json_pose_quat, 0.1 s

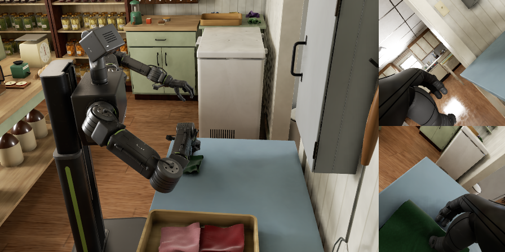R 398 14 773, -1 -4 -100, 30 95 -4, 25, tips 13 21 104, 20 59 105, 5 59 105, -8 34 55, -18 33 50. L 406 320 926, 47 -17 -87, -82 28 -50, 34, tips 12 -16 104, 20 -62 106, 5 -63 105, -8 -34 55, -18 -33 50. Base. Camera 357 -1388 1675, 3 88 -47, 100 -5 -3
{"right": {"position": [0.398, 0.014, 0.773], "rotation": [0.003, -0.152, -0.988, 0.022], "gripper": 0.025, "thumb": [0.013, 0.021, 0.104], "index": [0.020, 0.059, 0.105], "middle": [0.005, 0.059, 0.105], "ring": [-0.008, 0.034, 0.055], "little": [-0.018, 0.033, 0.050]}, "left": {"position": [0.406, 0.320, 0.926], "rotation": [0.149, -0.562, 0.785, -0.212], "gripper": 0.034, "thumb": [0.012, -0.016, 0.104], "index": [0.020, -0.062, 0.106], "middle": [0.005, -0.063, 0.105], "ring": [-0.008, -0.034, 0.055], "little": [-0.018, -0.033, 0.050]}, "base": [0.000, 0.000, 0.000]}

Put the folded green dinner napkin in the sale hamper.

{"right": {"position": [0.397, 0.011, 0.772], "gripper": 0.017, "thumb": [0.013, 0.025, 0.104], "index": [0.020, 0.055, 0.105], "middle": [0.005, 0.055, 0.105], "ring": [-0.008, 0.034, 0.056], "little": [-0.018, 0.033, 0.051]}, "left": {"position": [0.407, 0.319, 0.926], "index": [0.020, -0.063, 0.105], "little": [-0.017, -0.032, 0.050]}}
